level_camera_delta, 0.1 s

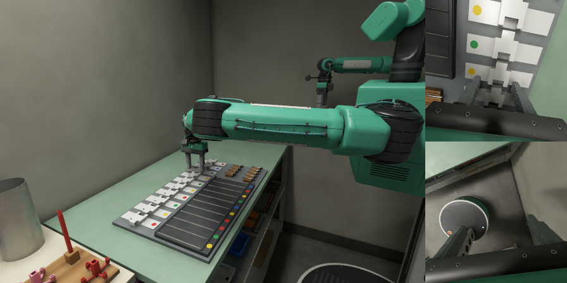R 591 198 1213, 0 100 0, 61 0 79, 110. L -90 405 898, 0 100 -1, -88 1 47, 56. Base. Camera 465, -1 30 95, 100 4 0

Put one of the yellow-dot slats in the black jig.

R500500500500500500500 L495507499500500501500 B500500500
